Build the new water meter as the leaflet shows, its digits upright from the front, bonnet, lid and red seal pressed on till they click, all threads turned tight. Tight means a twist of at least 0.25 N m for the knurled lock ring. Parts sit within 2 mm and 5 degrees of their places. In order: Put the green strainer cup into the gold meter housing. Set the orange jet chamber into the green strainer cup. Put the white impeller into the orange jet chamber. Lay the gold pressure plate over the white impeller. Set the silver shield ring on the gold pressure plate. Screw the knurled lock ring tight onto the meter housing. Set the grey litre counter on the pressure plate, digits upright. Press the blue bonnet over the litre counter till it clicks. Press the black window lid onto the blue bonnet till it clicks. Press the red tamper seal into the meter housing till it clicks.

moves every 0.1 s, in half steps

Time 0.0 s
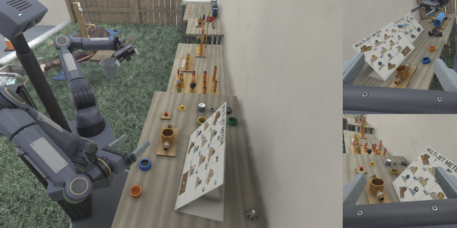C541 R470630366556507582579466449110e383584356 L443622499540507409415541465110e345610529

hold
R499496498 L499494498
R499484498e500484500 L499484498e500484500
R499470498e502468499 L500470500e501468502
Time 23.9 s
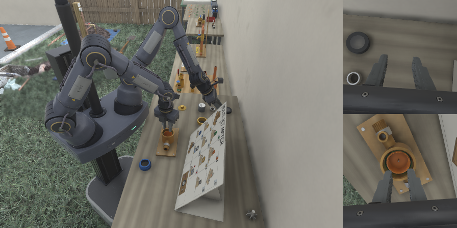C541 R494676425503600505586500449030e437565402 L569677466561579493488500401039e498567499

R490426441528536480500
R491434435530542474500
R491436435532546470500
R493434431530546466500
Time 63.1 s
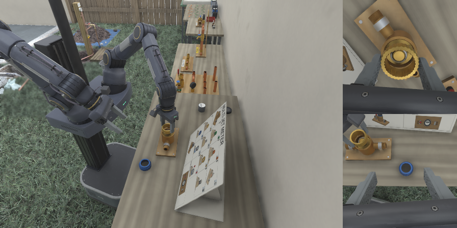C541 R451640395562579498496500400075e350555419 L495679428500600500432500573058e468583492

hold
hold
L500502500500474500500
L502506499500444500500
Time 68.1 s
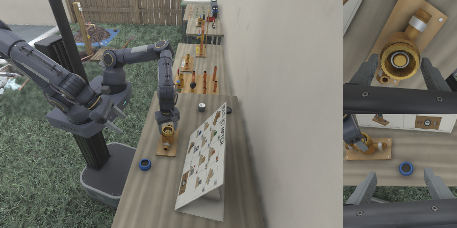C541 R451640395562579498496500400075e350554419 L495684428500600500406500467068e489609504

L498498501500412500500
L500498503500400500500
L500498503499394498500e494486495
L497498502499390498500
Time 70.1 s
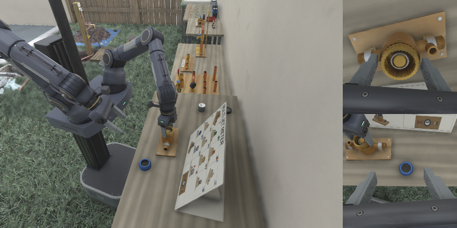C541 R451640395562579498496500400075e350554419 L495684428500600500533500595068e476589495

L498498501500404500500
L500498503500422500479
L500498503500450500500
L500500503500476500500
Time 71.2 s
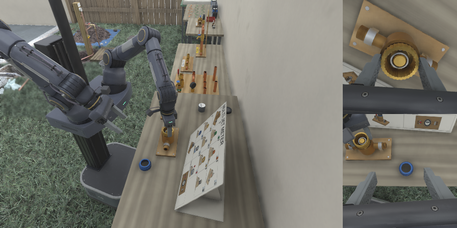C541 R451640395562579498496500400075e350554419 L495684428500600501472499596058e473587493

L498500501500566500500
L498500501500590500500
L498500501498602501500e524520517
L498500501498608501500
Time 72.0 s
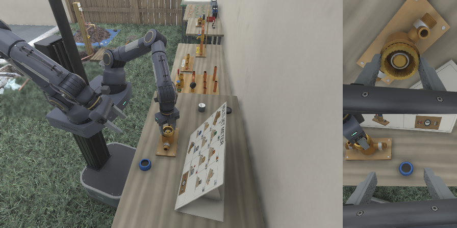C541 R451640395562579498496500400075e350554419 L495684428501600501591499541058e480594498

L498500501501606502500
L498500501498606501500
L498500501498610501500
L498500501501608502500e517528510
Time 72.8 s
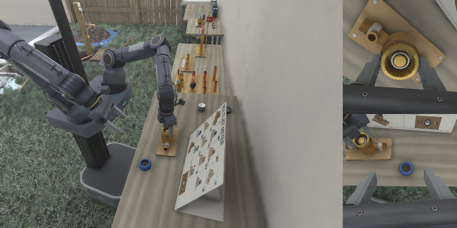C541 R451640395562579498496500400075e350554419 L495684428501600500546499411058e486602502

L498500501501610502500e512524506
L498500501501610502500
L498500501503608500500
L498500501503610500500e508524501
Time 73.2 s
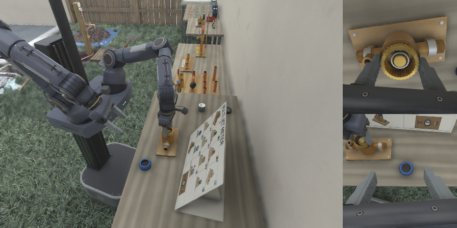C541 R451640395562579498496500400075e350554419 L495684428501600499457500410058e488606504

L498500501502606499500
L498500501502594499500
L498500501502576499510
L498500501502552499500
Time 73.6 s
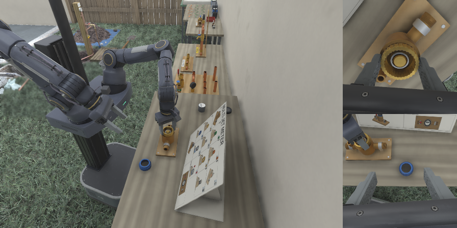C541 R451640395562579498496500400075e350554419 L495684428500600500409500459058e490609505

L498500501502524499500
hold
hold
L500498503500500500500
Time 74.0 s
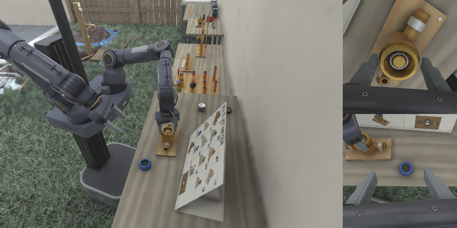C541 R451640395562579498496500400075e350554419 L495684428500600500405500469068e490610504

hold
hold
hold
L498498501499468498500
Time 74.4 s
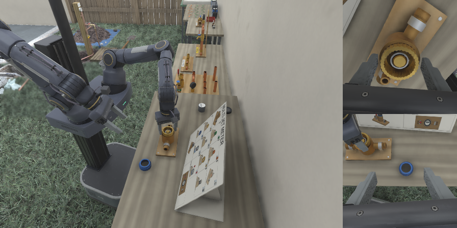C541 R451640395562579498496500400075e350554419 L495684428500600500405500469068e490610504

L498498501499434498500e499496498
L500498503500412500500
L500500503500400500500
L500498503500392500500
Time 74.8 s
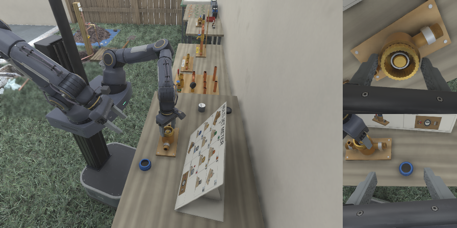C541 R451640395562579498496500400075e350554419 L495684428500600500439500420068e489607504

L498498501500390500500e493486493
L500498503500390500500
L500498503500394500500
L498498501500392500500
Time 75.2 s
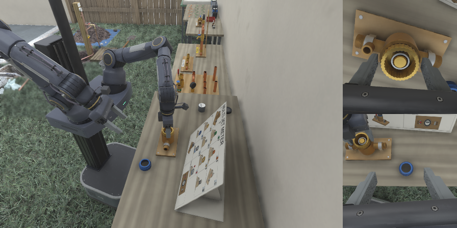C541 R451640395562579498496500400075e350554419 L495684428500600500517500401068e487603502

L498498501502392499500e490488490
L500498503500390497500
L498498504499392498500
L498498504500394500500
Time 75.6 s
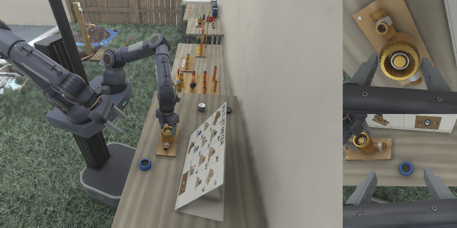C541 R451640395562579498496500400075e350554419 L495684428501600501583500444068e484599501

L498498501500390500500e489486491
L500498500500390500500
L500500503500394500500
L497498502500394500500
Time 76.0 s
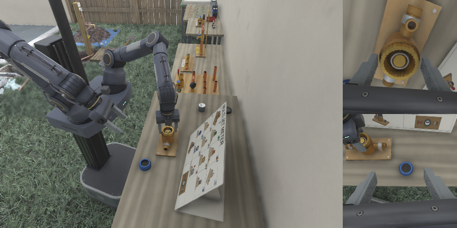C541 R451640395562579498496500400075e350554419 L495684428500600501598500522068e481596498

L497498502499392498500
L500498503499392498500e487486492
L500498503500392500500
L500498503500394500500
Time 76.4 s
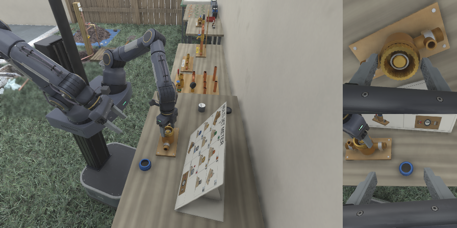C541 R451640395562579498496500400075e350555419 L495684428500600501552499586068e478592496

L498498501500394500500
L498498501499406498500
L500498503499422498478
L500500503500450500500
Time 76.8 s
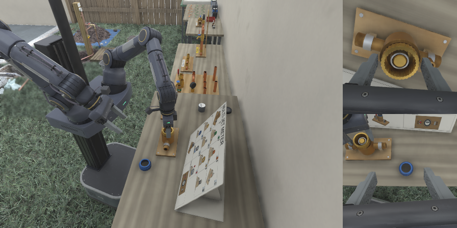C541 R451640395562579498496500400075e350555419 L495684428500600501490500600068e473588493

L500500503500474500500
hold
hold
hold
hold
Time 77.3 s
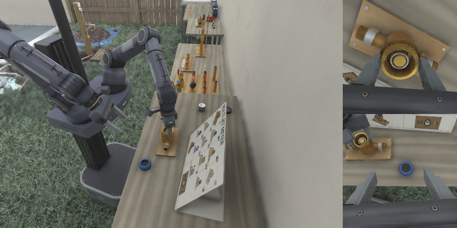C541 R451640395562579498496500400075e350555419 L495684428500600501473499596058e473588493

L498498501500532500500e513510508
L498498501498566501500
L498498501498588501500
L498498501498602501500
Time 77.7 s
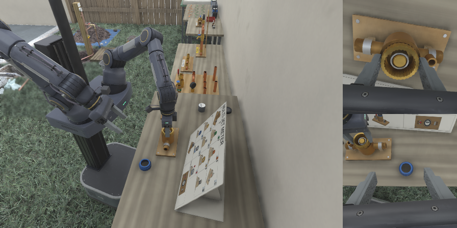C541 R451640395562579498496500400075e350554419 L495684428500600501514499599058e476590495

L497498502500608500500
L498498504500606500500
L498498504500610500500e523524515
L498498504501610502500
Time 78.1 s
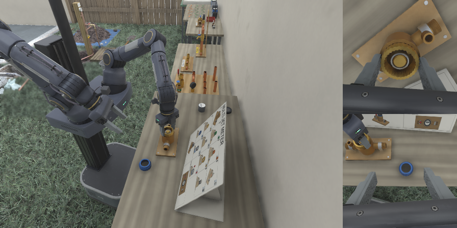C541 R451640395562579498496500400075e350554419 L495684428501600500582499558058e480594498

L498498504501608502500
L500498503501608502500
L500498503501608502500
L500498503500606503500
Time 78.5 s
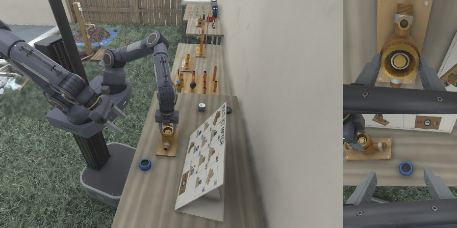C541 R451640395562579498496500400075e350555419 L495684428501600501598499481058e483597499

L500498503500608503500e518526512
L500498503501610502500
L500498503501610502500
L500498503501610502500
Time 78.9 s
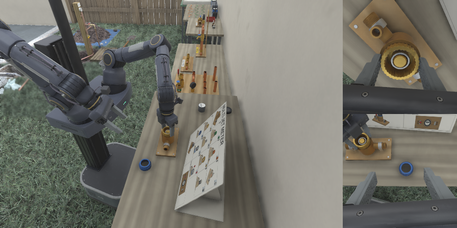C541 R451640395562579498496500400075e350554419 L495684428501600500554499416058e486601502

L500498503501610502500e513524508
L500498503501608502500
L500498503501608502500
L501498502503608500500
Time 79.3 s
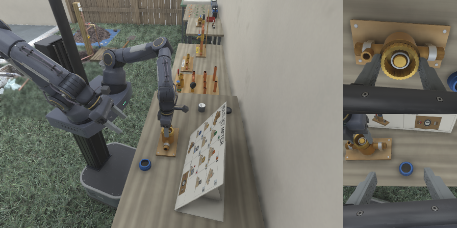C541 R451640395562579498496500400075e350554419 L495685428500600500476500403058e488606504

L501498502502608499500e508522501
L501498502502606499500
L501498502502594499500
L501498502500578500510
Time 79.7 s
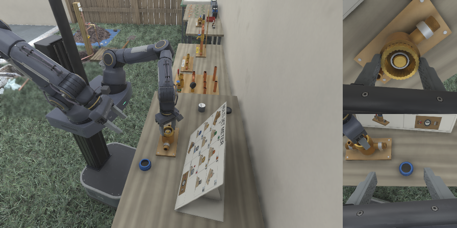C541 R451640395562579498496500400075e350554419 L495685428500600500415500448058e490609504

L500498500500548500500
L500498500500524500500
hold
L497500502
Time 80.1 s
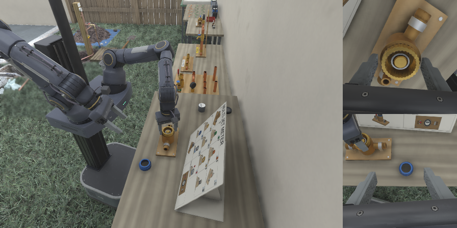C541 R451640395562579498496500400075e350554419 L495685428500600500405500470068e490610504

hold
hold
hold
hold
L500498503499466498500e501502502
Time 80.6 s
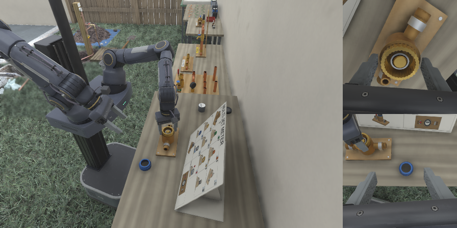C541 R451640395562579498496500400075e350554419 L495685428500600500406500467068e490610504

L500498503499430498500
L498498501500404500500
L498498501500388500500
L498498501500382500500e493484493
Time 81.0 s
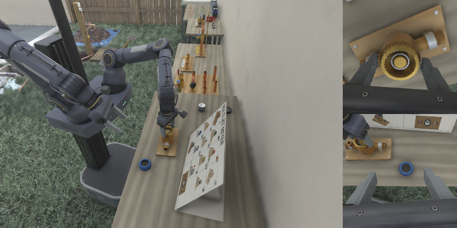C541 R451640395562579498496500400075e350554419 L495685428500600500453500412068e489607504

L497498502500384500500
L500498503500384500500
L500498503500382500500e491484494
L498498501500382500500
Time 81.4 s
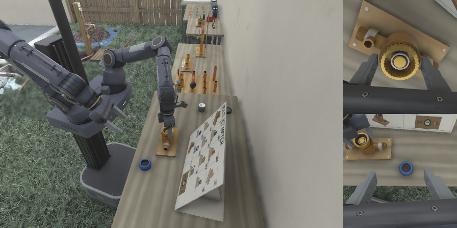C541 R451640395562579498496500400075e350554419 L495685428500600500527500404068e487603502

L497500502500382500500
L500498503502384499500e489482491
L500498503502382499500
L500498503500380500500
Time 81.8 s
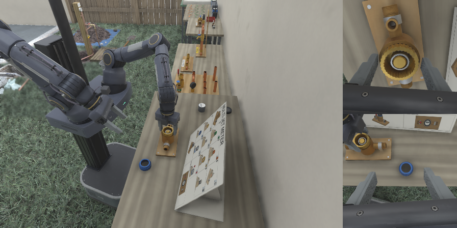C541 R451640395562579498496500400075e350554419 L495685428500600501596500471068e484599500

L497498502499384498500
L498498501499382498500e486484490
L498498501500384500500
L500498503500382500500
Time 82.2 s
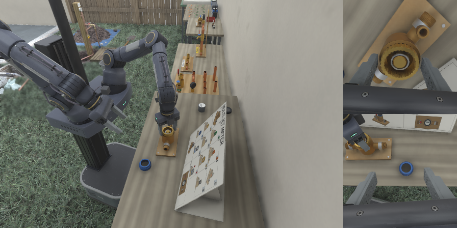C541 R451640395562579498496500400075e350555419 L495685428500600501583500555068e481595498

L498498501500382500500
L497498502500384500500
L500498503500386500500e485484489
L500498503499396498500
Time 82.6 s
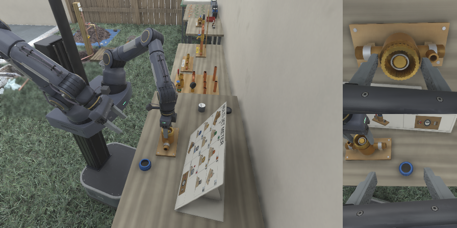C541 R451640395562579498496500400075e350554419 L495685428500600501513499599068e476590495

L500500503499416498478
L497498502500446500500
L498498501500474500500
hold
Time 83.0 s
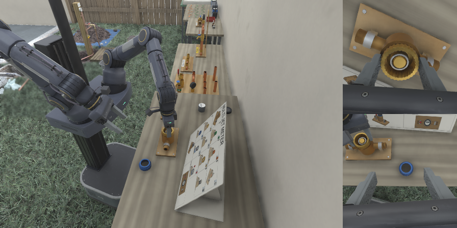C541 R451640395562579498496500400075e350554419 L495685428500600500478500598058e474588493

L500498503500498500500
hold
hold
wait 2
L500498503500534500500
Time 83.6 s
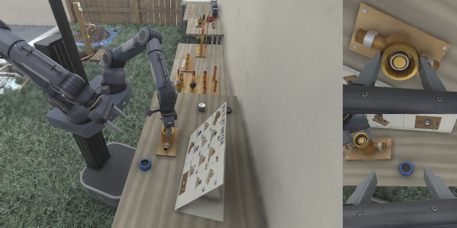C541 R451640395562579498496500400075e350554419 L495685428500600500478500598058e474588493

L500498503500570500500
L500500503500592500500e522520517
L500500503500606500500
L500498503500612500500
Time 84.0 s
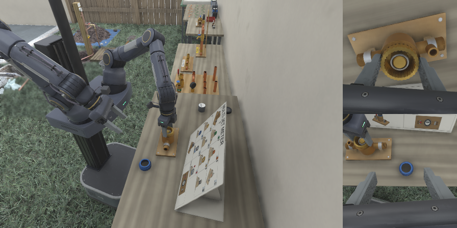C541 R451640395562579498496500400075e350555419 L495685428500600501550499587058e477591496

L500498500500614500500
L500498500500616500500
L498500501500614500500e521526512
L498498501501614502500
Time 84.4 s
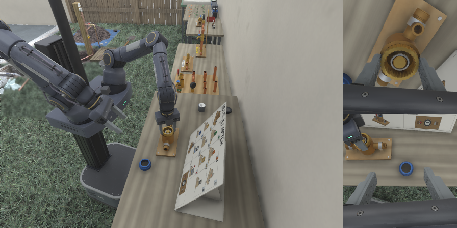C541 R451640395562579498496500400075e350555419 L495685428501600501598499518058e481595499

L498498501501616502500
L498498501501614502500
L498498501500616503500
L498498501500612503500e517526510
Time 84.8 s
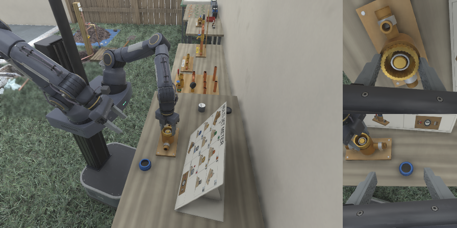C541 R451640395562579498496500400075e350555419 L495685428501600500579499438058e484599501

L497498500501614502500
L497498500501616502500
L498498501501614502500
L497498502501616502500e513526508
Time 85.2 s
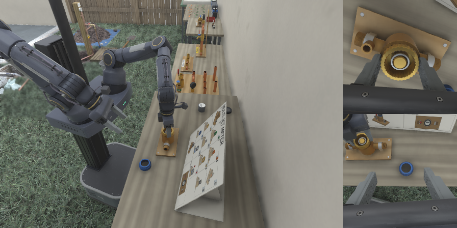C541 R451640395562579498496500400075e350554419 L495685428501600500504500400058e487604503

L497498502501612502500
L497498502503614500500
L497498502503612500500
L497498502503600500500e507522500
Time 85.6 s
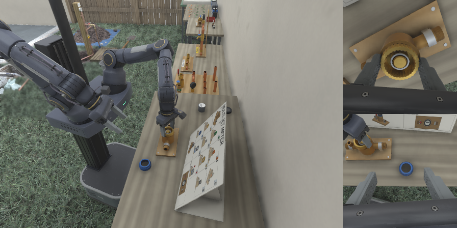C541 R451640395562579498496500400075e350555419 L495685428500600500431500428059e489608504

L498500501500586500500
L498500501500556500500
hold
hold
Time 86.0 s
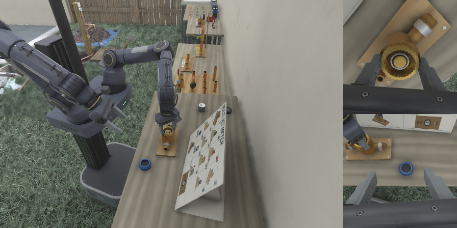C541 R451640395562579498496500400075e350554419 L495685428500600500413500451058e490610504

hold
L498500501499508498510
L498502501
hold
L498502501500506500500
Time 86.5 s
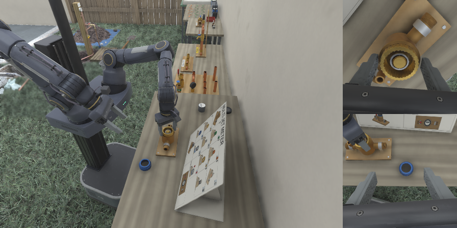C541 R451640395562579498496500400075e350554419 L495685428500600500412500453068e490610504

hold
hold
hold
hold
L502464506500494500500
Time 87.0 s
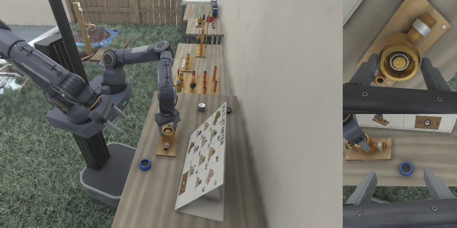C541 R451640395562579498496500400075e350554419 L495685428500600500411500454068e490610504

L506434513500484500491
L524428534500464500500
L544442559500444500500
L555464574500426500500e505472563
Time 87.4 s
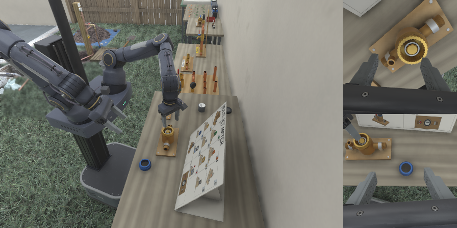C541 R451640395562579498496500400075e350554419 L500672434501600500426500433060e489602511

L554484572500418500500e505482560
L549496566500414500500e503486549
L543502560500410500500
L539508556500408500500
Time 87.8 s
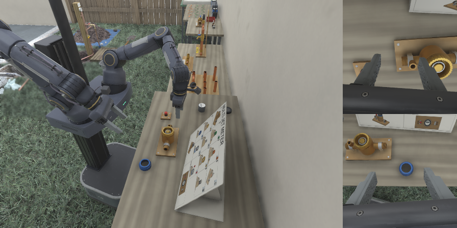C541 R451640395562579498496500400075e350554419 L511671449500600500482500402059e490598523

L536508551500408500500
L534508545500410500500
L533508543500410500500e499494520
L534510545502406499500e499496520
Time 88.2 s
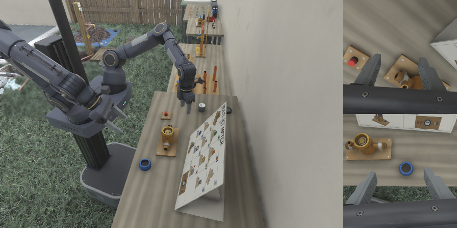C541 R451640395562579498496500400075e350554419 L518672458500600500541500409059e489595529

L532512546500408500500
L532512546500408500500
L533512547500406500500
L536516548500406500500
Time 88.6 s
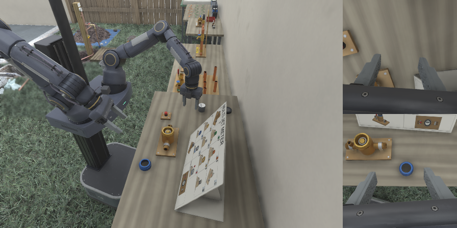C541 R451640395562579498496500400075e350554419 L527676468500600500593500464059e488593532

L540520553500406500500e502504516
L542522556500410500500e503510518
L547528563500412500500e505514518
L551536569500418500500
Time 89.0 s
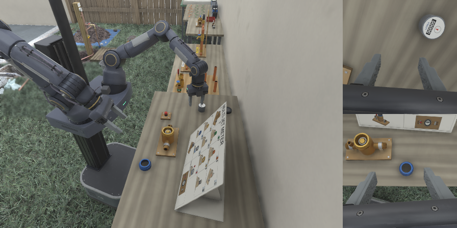C541 R451640395562579498496500400075e350555419 L536681480500600500595500531059e488595536

L552540571500428497500
L542542556502448499500
L528538539500466500500
L512524521500484500500
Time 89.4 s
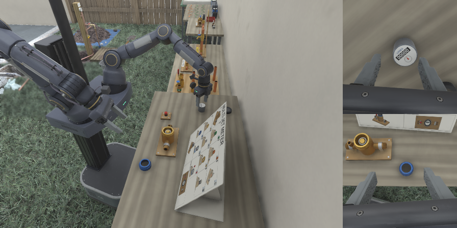C541 R451640395562579498496500400075e350554419 L546690492500600500574500567059e491600538

L503506508
L500498500499500498500
hold
hold
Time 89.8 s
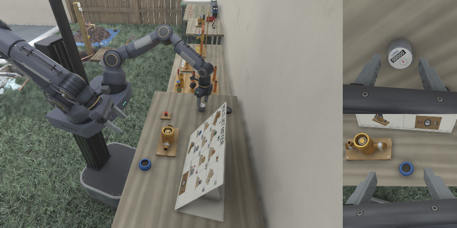C541 R451640395562579498496500400075e350554419 L547691493500600500573500569059e491600539

hold
hold
L497498500
hold
L497498500
L497498500
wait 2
L500506503
L501512504501500502500
